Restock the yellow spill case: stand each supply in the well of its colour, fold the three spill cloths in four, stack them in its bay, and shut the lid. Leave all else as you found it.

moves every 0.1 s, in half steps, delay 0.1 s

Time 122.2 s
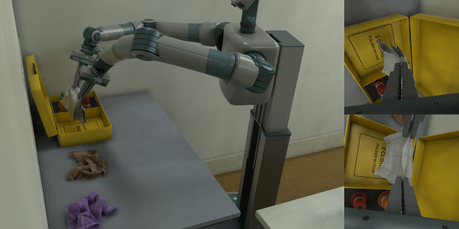C530 R386707667469588465418456463003e474652744 L397706643446582520418455465004e482613569

R416528474495500520500 L418530470495500518500
R435548479 L437550477
R457566485 L459568483497500508500e485594511
R478566492 L479570488
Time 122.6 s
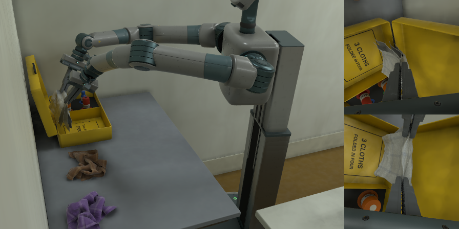C530 R372712663461584462422448465003e471657735 L382711638439578518422447467004e479623571

R492556495500502502500 L493558491
R498532498 L498534494
hold
R504502500500500502500
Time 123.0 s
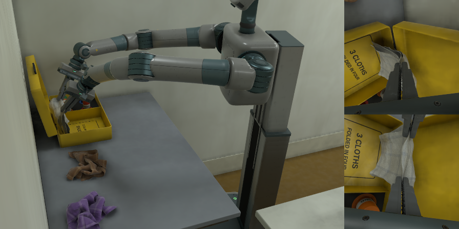C530 R368722662460583462423447466003e470662731 L379721637438577517423446467004e478634572

hold
hold
hold
hold
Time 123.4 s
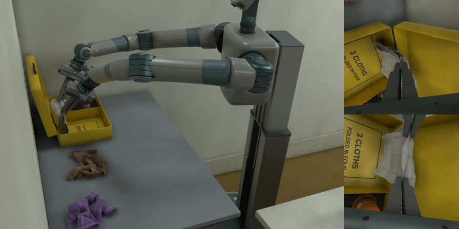C530 R369722662459583461423446466003e470662731 L379722637438577517423446467004e478635572

hold
hold
hold
L504498498
